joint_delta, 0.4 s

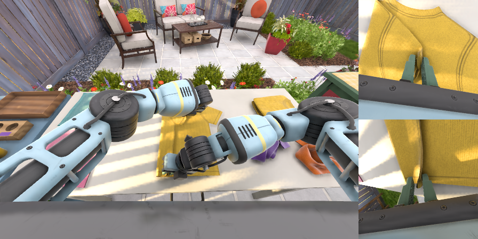R joints 106 22 -108 123 -120 51 107, 326 43 807, 0 48 -88, 4 -88 -47, 18. L joints 109 -13 -110 45 -113 74 72, 639 -37 805, 41 24 -88, 12 -97 -21, 15. Torso joints 404. Base. Head 0 52. Camera 190 0 1303, 62 0 -78, 0 -100 0

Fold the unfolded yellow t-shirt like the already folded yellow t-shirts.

R522510495514529527493511 L504534523553499448504515 B500500500 E501500
